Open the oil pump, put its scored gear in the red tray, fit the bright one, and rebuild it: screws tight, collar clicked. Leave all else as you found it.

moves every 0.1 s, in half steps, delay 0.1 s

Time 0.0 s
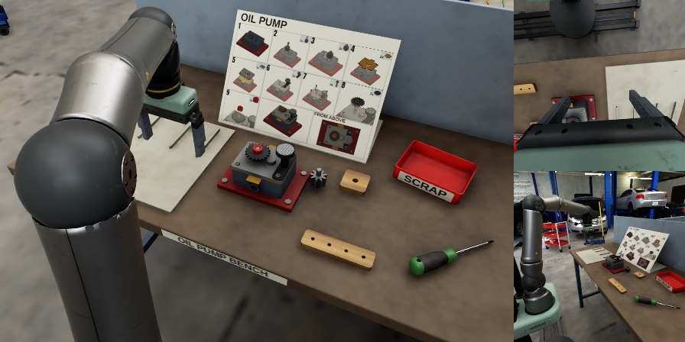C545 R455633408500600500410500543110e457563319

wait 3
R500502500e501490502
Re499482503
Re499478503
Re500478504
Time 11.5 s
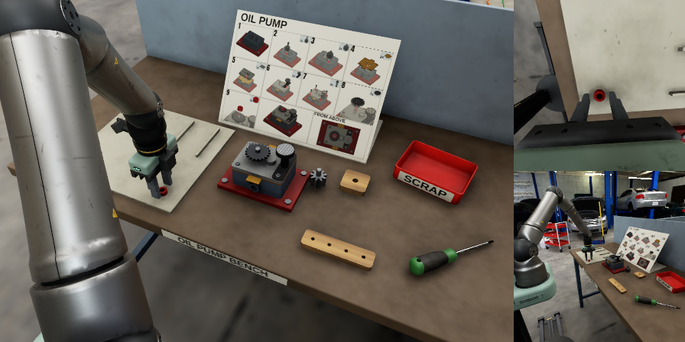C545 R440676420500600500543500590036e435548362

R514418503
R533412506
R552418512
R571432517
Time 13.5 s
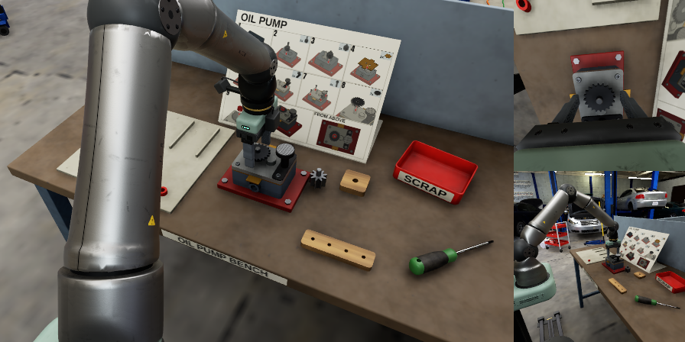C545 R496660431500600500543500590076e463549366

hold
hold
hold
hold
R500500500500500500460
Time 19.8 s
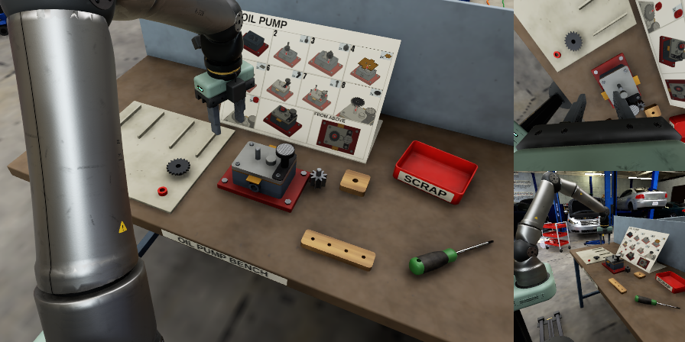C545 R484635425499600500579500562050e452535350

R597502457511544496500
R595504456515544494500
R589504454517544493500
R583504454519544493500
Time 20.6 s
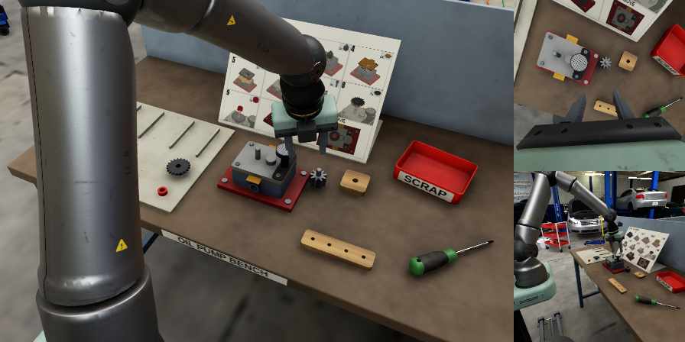C545 R523637405514597521599486498050e461529341

R568504454523542489500
R570504453522542489500
R568506454522542491500
R566506455524540490500
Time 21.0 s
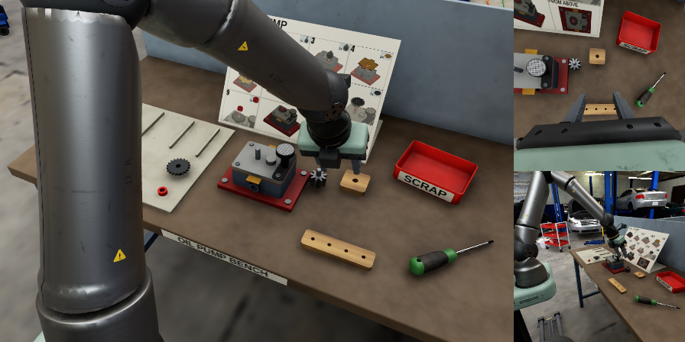C545 R538638395530591530591481464050e464527336

R557506458520534490500
R547508466514528492500
R542510470513526495500
R540512469513524495500
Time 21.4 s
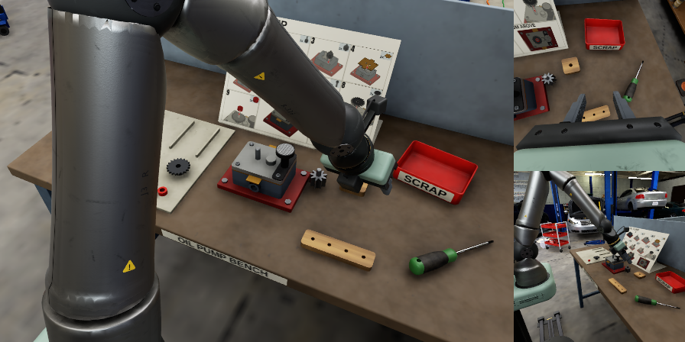C545 R552640385545583533576484436050e475525330

R538512472512524493500
R537512475512522493500
R538516472515524494500
R552528462519530493500
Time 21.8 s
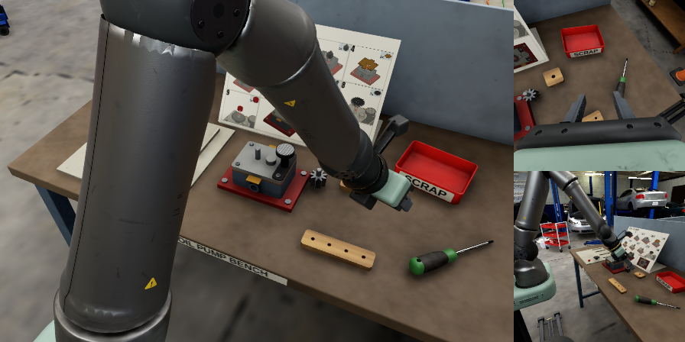C545 R559643379554578532564487424050e485526324

R560542457520536492500
R559560458520536492500
R545570463517530493500
R529566476511518496500
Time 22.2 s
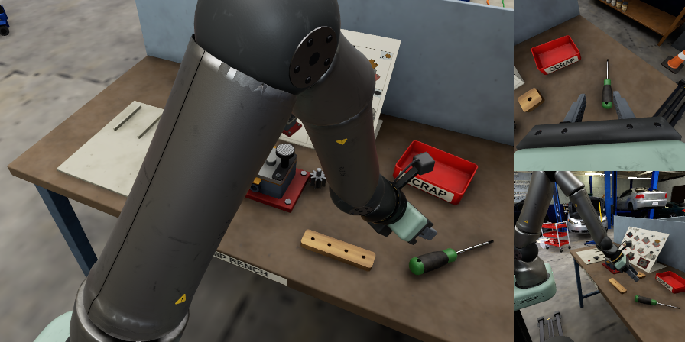C545 R571652370566570527542496409050e501532322

R515552488505508496500e561540502
R506536493501504497500e545530495
R503524497e529520493
R500514500
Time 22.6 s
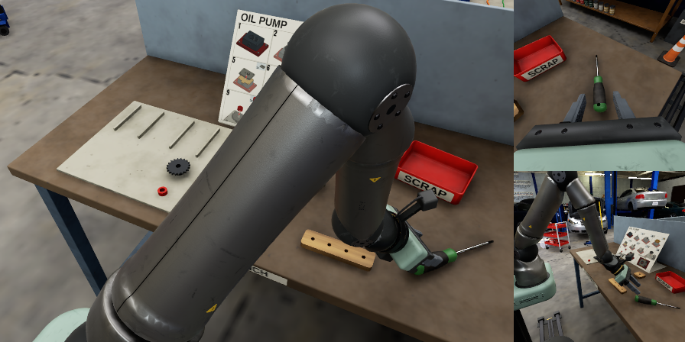C545 R575663367570567524533500406050e515541322

R500510500
hold
R500502500
hold
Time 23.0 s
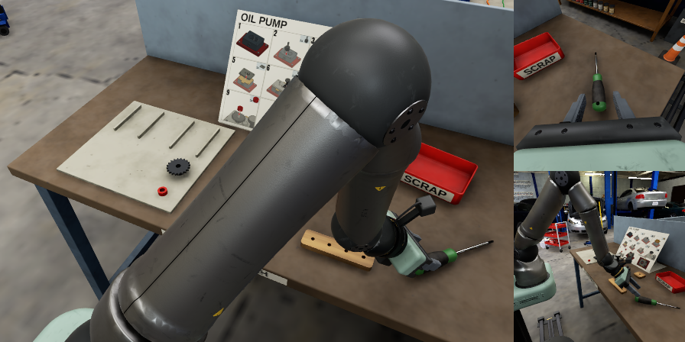C545 R575666367570567524533499406050e517543322

hold
hold
R509500505
R519506510
R529522514
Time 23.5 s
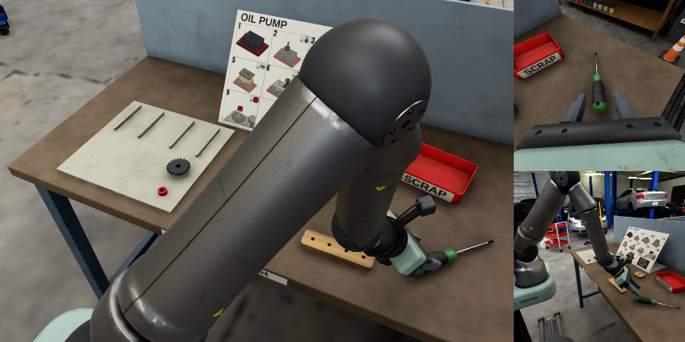C545 R577666367570567524533499406050e518544322

R534538517501498502500e546542492
R524544512e549546489
R512542502
R501532502
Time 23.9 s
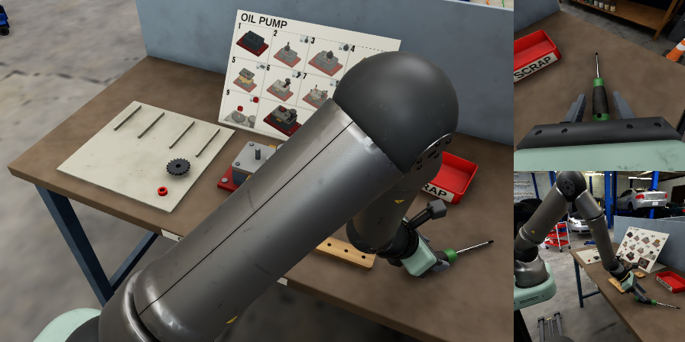C545 R582673370570567525534500406050e525551322

R501522502
R502512499
R500510500500500500460
R500506500500500500460
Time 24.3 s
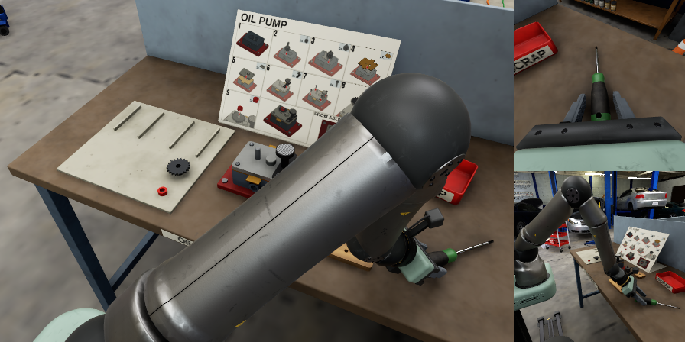C545 R583678370570567525534500406050e529555322

R500502500500500500460
hold
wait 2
R497494497500496500500
R492488490500492500500e505492470
